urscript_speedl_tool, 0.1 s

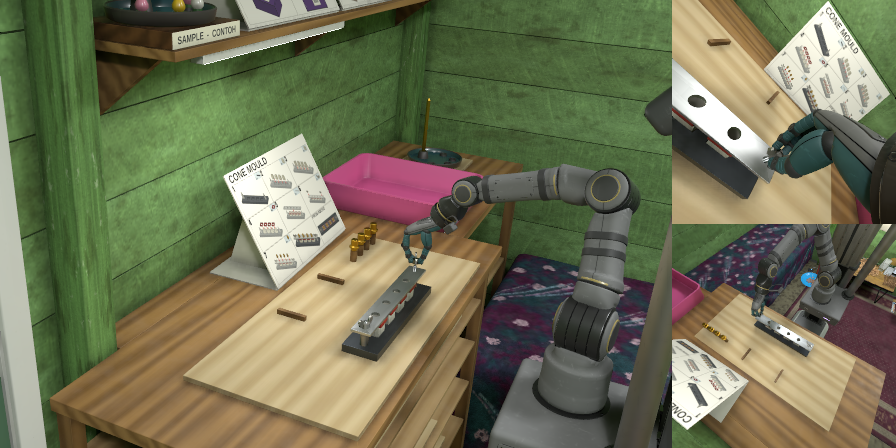R 227 749 1580, 0 100 0, -88 0 47, 10, tips 12 26 105, 18 48 106, 3 49 105. Base. Camera 854, 2 39 92, 100 -5 0

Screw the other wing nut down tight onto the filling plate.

speedl(in_tool([0.010, 0.000, 0.010, 0.00, 0.00, 0.00]), a=5)
rq_move(255)
set_thumb([0.000, 0.000, 0.000])
set_index([0.000, 0.000, 0.000])
set_middle([0.000, 0.000, 0.000])
set_base([0.000, 0.000, 0.00])
